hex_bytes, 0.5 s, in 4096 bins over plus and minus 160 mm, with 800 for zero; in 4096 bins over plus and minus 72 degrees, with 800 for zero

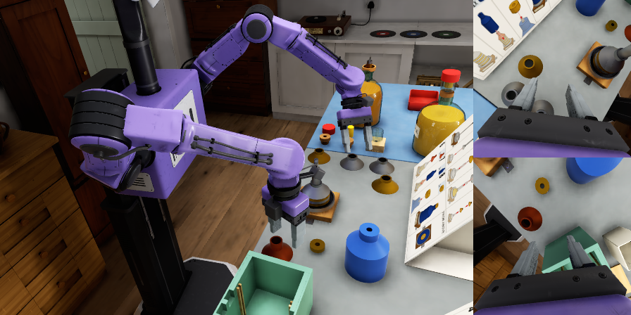R 46 619 601, 0 100 0, 65 0 -76, 57. L 310 655 977, 4 84 -54, -100 0 -7, 57. Base. Camera 768, -6 55 83, 99 11 0

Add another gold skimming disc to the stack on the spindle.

80080080080080080063B99A573AE48957FF720643800800800
